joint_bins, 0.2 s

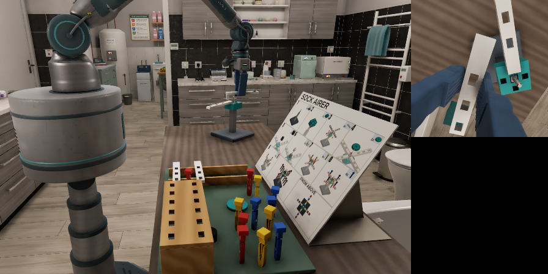R joints 4 48 84 1 48 11, 664 -43 214, -1 1 -100, 27 96 1, 21. Torso joints 337. Base. Camera -20 -1060 413, 43 85 -31, 89 -46 -1

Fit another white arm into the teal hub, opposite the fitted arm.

116 137 98 127 149 99 0 128 128 128 128
